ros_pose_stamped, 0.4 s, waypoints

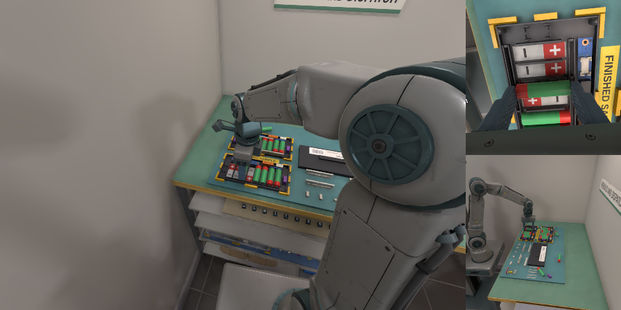R 409 202 39, -1 0 -100, 100 -9 -1, 64. Base. Camera 3 165 515, 69 13 -72, 18 -98 0
pose: {position: {x: 0.4089, y: 0.2018, z: 0.0390}, orientation: {x: -0.737, y: -0.676, z: 0.003, w: 0.005}}
gripper: {position: 0.0639}
base: {forward: 0.0000, left: 0.0000, turn_left: 0.000}

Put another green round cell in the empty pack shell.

pose: {position: {x: 0.4088, y: 0.2014, z: 0.0312}, orientation: {x: -0.737, y: -0.676, z: 0.002, w: 0.000}}
gripper: {position: 0.0554}
base: {forward: 0.0001, left: 0.0000, turn_left: 0.000}
